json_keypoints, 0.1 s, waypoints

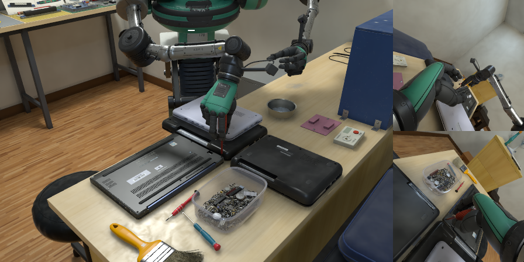R 582 5 97, -8 -1 -100, 81 -59 -6, 10, tips 16 33 124, 24 58 125, 7 58 124, -10 43 56, -22 42 51. L 363 211 207, 37 -93 -2, -93 -36 -3, 42, tips 15 -18 124, 23 -75 126, 6 -75 125, -10 -40 66, -21 -39 60. Base. Camera 1373 -137 584, -85 8 -51, 11 99 -2
{"right": {"points": [591.3, 6.0, 216.4, 570.1, 13.9, 97.6, 594.0, -3.7, 95.9], "thumb": [16.1, 33.2, 123.9], "index": [24.1, 57.6, 124.9], "middle": [6.8, 58.2, 124.3], "ring": [-9.8, 43.5, 55.8], "little": [-21.6, 42.3, 50.6]}, "left": {"points": [318.8, 323.1, 209.3, 333.9, 200.1, 205.8, 391.4, 222.7, 207.8], "thumb": [14.5, -18.1, 124.5], "index": [23.2, -74.8, 125.6], "middle": [5.9, -74.9, 125.4], "ring": [-10.2, -40.4, 66.1], "little": [-21.4, -38.8, 59.6]}, "base": [0.0, 0.0, 0.000]}

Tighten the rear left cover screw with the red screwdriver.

{"right": {"points": [591.6, 5.3, 214.2, 574.5, 13.3, 95.2, 588.3, -1.9, 94.0], "thumb": [16.6, 48.3, 118.9], "index": [23.0, 52.9, 122.9], "middle": [5.6, 48.1, 119.6], "ring": [-9.9, 43.6, 55.7], "little": [-21.2, 42.4, 50.5]}, "left": {"points": [319.2, 322.3, 208.9, 334.2, 199.3, 205.4, 391.9, 221.9, 207.4], "thumb": [14.6, -18.2, 124.5], "index": [23.2, -74.9, 125.5], "middle": [5.9, -75.0, 125.4], "ring": [-10.2, -40.5, 65.6], "little": [-21.1, -38.8, 59.6]}, "base": [-0.1, 0.2, 0.001]}
